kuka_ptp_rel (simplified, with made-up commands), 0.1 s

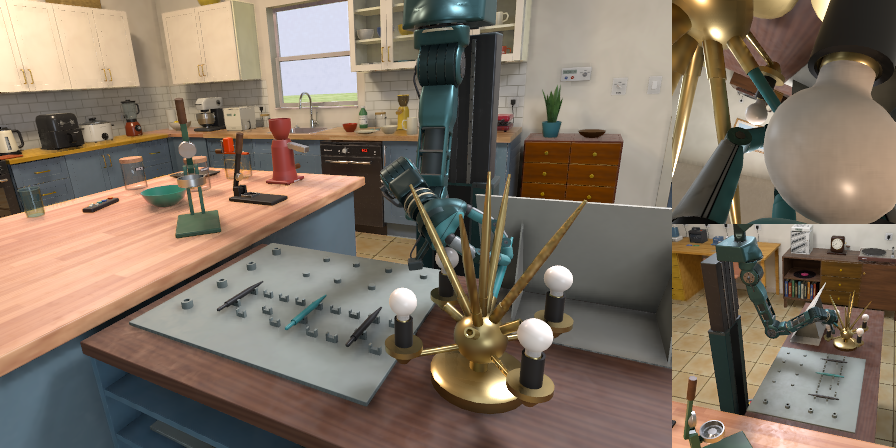R joints -4 12 112 43 -75 -143, 466 230 175, -10 87 -48, -99 -5 11, 4, tips 0 -6 151, 17 10 152, -5 3 151. Torso joints 743. Base. Camera 1202 335 481, -82 -48 -31, -49 87 -6

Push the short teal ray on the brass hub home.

PTP_REL {A1 -0.03, A2 -0.19, A3 0.40, A4 -0.06, A5 -0.13, A6 0.16}
GRIP(38.0)
SET_thumb({thumb_x 0.0, thumb_y -1.8, thumb_z 1.8})
SET_index({index_x 1.5, index_y 1.2, index_z 2.3})
SET_middle({middle_x -1.5, middle_y 1.0, middle_z 2.9})
